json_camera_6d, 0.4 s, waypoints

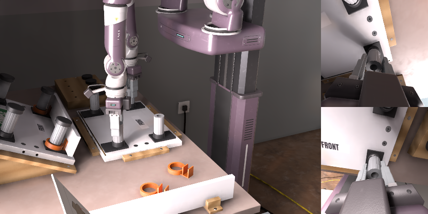R -123 -57 1599, 0 91 41, -72 -28 64, 35. L -143 74 1299, -1 92 39, -10 39 -92, 43. Base. Camera 671, 1 -92 -40
{"right": {"position": [-0.123, -0.057, 1.599], "rotation": [-0.698, 0.293, -0.654, -0.716, -0.283, 0.638], "gripper": 0.035}, "left": {"position": [-0.143, 0.074, 1.299], "rotation": [0.995, 0.046, -0.086, -0.097, 0.390, -0.916], "gripper": 0.043}, "base": [0.000, 0.000, 0.000]}

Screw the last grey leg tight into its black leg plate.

{"right": {"position": [-0.123, -0.058, 1.600], "rotation": [-0.993, -0.053, 0.109, 0.122, -0.399, 0.909], "gripper": 0.025}, "left": {"position": [-0.143, 0.074, 1.299], "rotation": [0.755, 0.261, -0.602, -0.656, 0.294, -0.695], "gripper": 0.025}, "base": [0.000, 0.000, 0.000]}
